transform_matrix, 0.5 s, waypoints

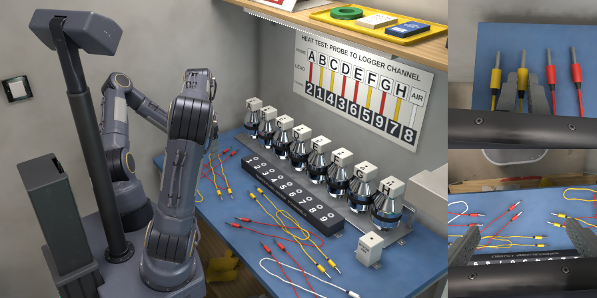R 307 33 346, 0 0 -100, 0 100 0, 110. L 403 470 41, 5 62 -79, 100 -9 0, 13. Base. Camera -215 -931 1030, 44 72 -54, 83 -55 -5
right matrix: -1.000 0.000 -0.002 0.307 0.000 1.000 -0.002 0.033 0.002 -0.002 -1.000 0.346; gripper: 0.110
left matrix: 0.074 0.996 0.053 0.403 0.782 -0.091 0.617 0.470 0.619 -0.005 -0.785 0.041; gripper: 0.013
base: 0.000 0.000 0.000

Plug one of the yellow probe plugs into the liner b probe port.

right matrix: -1.000 0.000 -0.001 0.307 0.000 1.000 -0.001 0.033 0.001 -0.001 -1.000 0.346
left matrix: -0.251 0.964 -0.086 0.461 0.908 0.265 0.324 0.440 0.335 0.003 -0.942 0.137; gripper: 0.000
